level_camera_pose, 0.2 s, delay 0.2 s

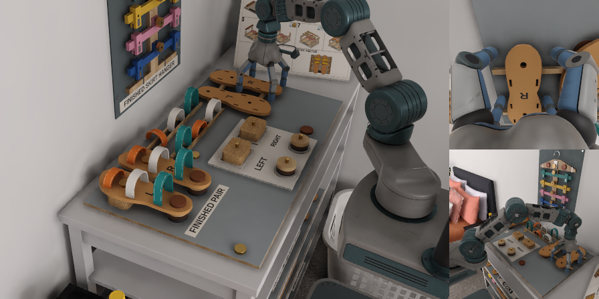R 173 844 1524, 0 100 0, -94 0 -35, 134, tips 0 -77 157, 77 0 157, 0 77 157, -77 0 157. Base. Camera 876, 4 59 81, 100 -6 0
R543711631500600500406500465134t500500500i500500500m500500500r500500500 B500500500

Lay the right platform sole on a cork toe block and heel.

R543711631500600500406500465117t500509500i487500500m500488500r511500500
